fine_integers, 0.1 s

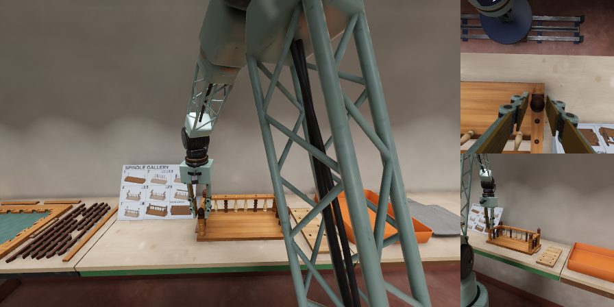R 632 100 1004, 0 0 -100, 44 90 0, 39. Base. Head -21 20. Camera 67 177 1482, 88 -34 -34, -36 -93 0
63243,9986,100385,-7053,-30567,-39,3944,0,0,0,-3664,3493

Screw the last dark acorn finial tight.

63243,9986,100385,-1780,-31402,-7,0,1,-6,0,-3659,3492
